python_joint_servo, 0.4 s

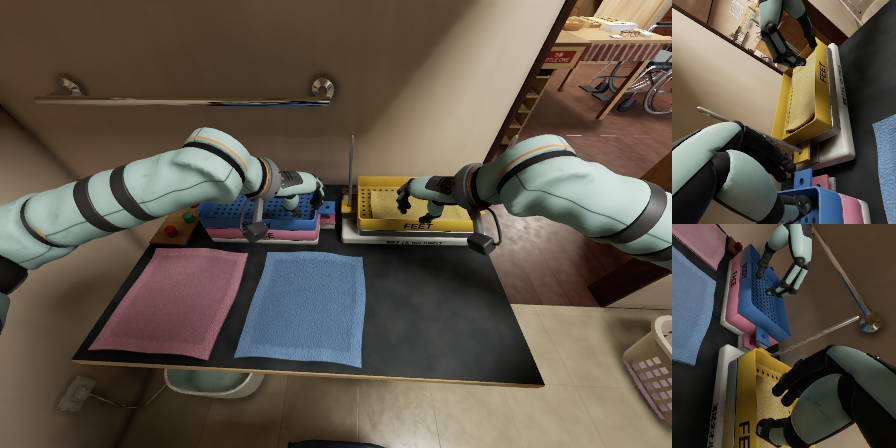R joints 74 66 -45 120 84 -70 34, 556 -119 137, 26 0 -96, 59 79 16, 24, tips 13 21 105, 18 58 105, 3 58 105. L joints 80 61 -51 117 81 -71 39, 563 83 136, 25 0 -97, -59 80 -16, 24, tips 12 -21 105, 17 -57 106, 3 -58 105. Torso joints 129. Base. Head 3 32. Camera 232 5 470, 66 5 -75, 5 -100 -2
right.servo_j([1.293, 1.157, -0.788, 2.092, 1.463, -1.215, 0.597])
right.gripper.move(0.024)
right.move_thumb(0.013, 0.021, 0.105)
right.move_index(0.018, 0.058, 0.105)
right.move_middle(0.003, 0.058, 0.105)
left.servo_j([1.394, 1.063, -0.886, 2.041, 1.418, -1.236, 0.681])
left.gripper.move(0.024)
left.move_thumb(0.012, -0.021, 0.105)
left.move_index(0.017, -0.057, 0.106)
left.move_middle(0.003, -0.058, 0.105)
torso.move(0.129)
base.move(0.000, 0.000, 0.000)
head.move(0.054, 0.559)

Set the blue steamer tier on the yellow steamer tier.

right.servo_j([1.404, 0.987, -0.857, 1.968, 1.562, -1.251, 0.392])
right.move_middle(0.003, 0.057, 0.106)
left.servo_j([1.291, 1.240, -0.798, 1.937, 1.782, -1.104, 0.051])
left.move_index(0.017, -0.057, 0.105)
left.move_middle(0.003, -0.058, 0.106)
head.move(0.054, 0.557)
